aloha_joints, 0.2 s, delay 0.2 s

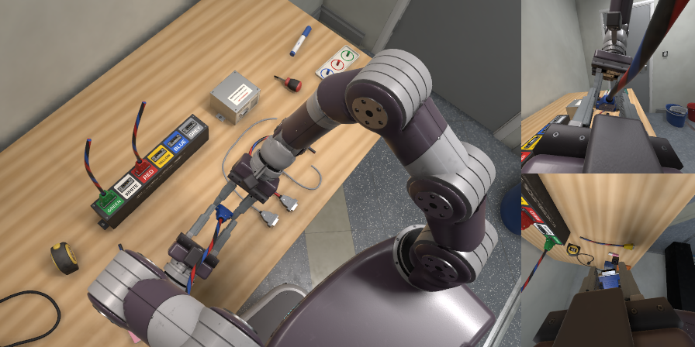R joints -10 34 16 115 86 41 -5, 402 21 208, 3 67 -74, -90 -31 -32, 38. L joints 15 51 48 87 -92 -101 -24, 386 51 228, 25 -95 20, -91 -30 -29, 44. Torso joints 846. Camera 185 221 1065, 25 -33 -91, -64 -76 10
[0.267, 0.897, 0.842, 1.520, -1.600, -1.769, -0.423, 0.47, -0.180, 0.594, 0.273, 2.006, 1.494, 0.710, -0.087, 0.40, 0.846]

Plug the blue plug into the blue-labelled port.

[0.242, 0.893, 0.843, 1.526, -1.573, -1.772, -0.424, 0.47, -0.179, 0.594, 0.273, 2.006, 1.494, 0.712, -0.088, 0.30, 0.846]
